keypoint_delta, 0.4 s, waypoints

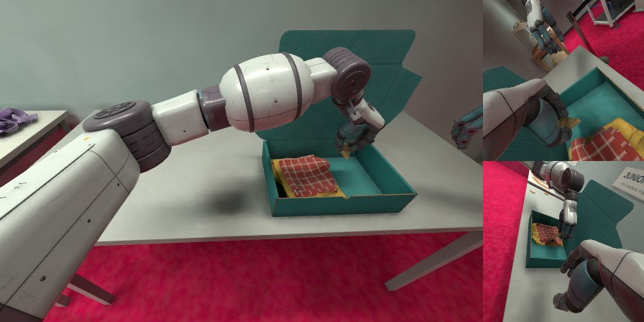R 598 284 372, 0 100 0, -86 0 51, 50, tips 21 23 153, 30 93 155, 6 93 154. L 323 351 458, -2 98 19, -99 1 -15, 25, tips 22 -34 153, 30 -77 154, 5 -83 156. Base. Head -5 42. Camera 490, 0 67 74, 100 0 0

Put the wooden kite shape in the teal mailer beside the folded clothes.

R500500500496500502504499498t500500500i500500500 L548553533519498518490498511t500490498i499505499m501507497 B500500500 E499499
